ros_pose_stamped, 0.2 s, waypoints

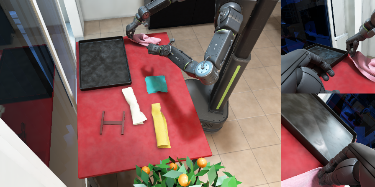R 655 -15 51, 2 7 -100, 86 51 5, 0, tips 13 33 106, 20 38 104, 6 43 107, -9 36 47, -18 35 43. L 455 171 143, 14 -59 -80, -98 5 -20, 25, tips 13 -21 104, 20 -58 105, 5 -58 105, -9 -34 56, -18 -33 50. Base. Camera 293 1263 1161, 13 -58 -81, -97 -23 1
right_pose: {position: {x: 0.6549, y: -0.0154, z: 0.0506}, orientation: {x: -0.493, y: -0.869, z: -0.035, w: 0.010}}
right_gripper: {position: 0.0000}
right_thumb: {thumb_x: 0.0125, thumb_y: 0.0333, thumb_z: 0.1061}
right_index: {index_x: 0.0203, index_y: 0.0378, index_z: 0.1041}
right_middle: {middle_x: 0.0060, middle_y: 0.0428, middle_z: 0.1067}
right_ring: {ring_x: -0.0089, ring_y: 0.0362, ring_z: 0.0469}
right_little: {little_x: -0.0184, little_y: 0.0350, little_z: 0.0427}
left_pose: {position: {x: 0.4550, y: 0.1712, z: 0.1430}, orientation: {x: 0.630, y: -0.709, z: 0.280, w: 0.152}}
left_gripper: {position: 0.0247}
left_thumb: {thumb_x: 0.0129, thumb_y: -0.0206, thumb_z: 0.1044}
left_index: {index_x: 0.0201, index_y: -0.0576, index_z: 0.1054}
left_middle: {middle_x: 0.0054, middle_y: -0.0582, middle_z: 0.1054}
left_ring: {ring_x: -0.0085, ring_y: -0.0340, ring_z: 0.0558}
left_little: {little_x: -0.0178, little_y: -0.0333, little_z: 0.0498}
base: {forward: 0.0000, left: 0.0000, turn_left: 0.000}

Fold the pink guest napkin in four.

right_pose: {position: {x: 0.6499, y: -0.0151, z: 0.0654}, orientation: {x: -0.490, y: -0.870, z: -0.047, w: 0.013}}
right_thumb: {thumb_x: 0.0139, thumb_y: 0.0514, thumb_z: 0.1003}
right_index: {index_x: 0.0183, index_y: 0.0337, index_z: 0.1025}
right_middle: {middle_x: 0.0050, middle_y: 0.0346, middle_z: 0.1025}
right_ring: {ring_x: -0.0091, ring_y: 0.0364, ring_z: 0.0466}
right_little: {little_x: -0.0180, little_y: 0.0350, little_z: 0.0427}
left_pose: {position: {x: 0.4551, y: 0.1712, z: 0.1428}, orientation: {x: 0.630, y: -0.709, z: 0.280, w: 0.152}}
left_gripper: {position: 0.0252}
left_thumb: {thumb_x: 0.0128, thumb_y: -0.0207, thumb_z: 0.1048}
left_index: {index_x: 0.0201, index_y: -0.0584, index_z: 0.1051}
left_middle: {middle_x: 0.0052, middle_y: -0.0582, middle_z: 0.1053}
left_little: {little_x: -0.0183, little_y: -0.0333, little_z: 0.0494}
base: {forward: 0.0000, left: 0.0002, turn_left: 0.000}
